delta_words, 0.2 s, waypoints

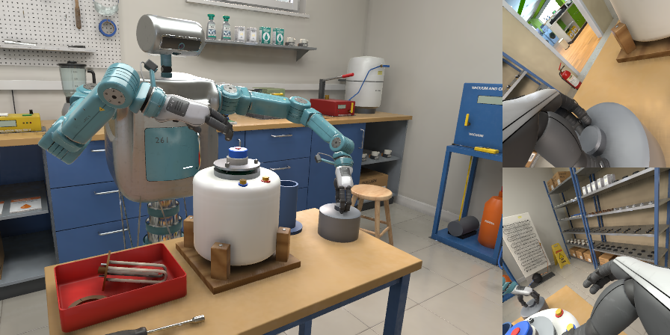R -86 130 814, 40 57 72, 88 0 -48, 72, tips 15 3 124, 21 90 126, 4 90 125. L 324 438 1159, 1 100 -1, -2 1 100, 48, tips 15 -10 124, 21 -80 125, 4 -67 125. Base. Camera 1243, 1 26 97, 100 -3 0

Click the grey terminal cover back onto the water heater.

R down 1 near 1 tipaway 0 open 1t500500500i500500500m500500500 L left 1 up 18 away 2 tipleft 1 close 32t502459490i500526495m500517495 B500500500
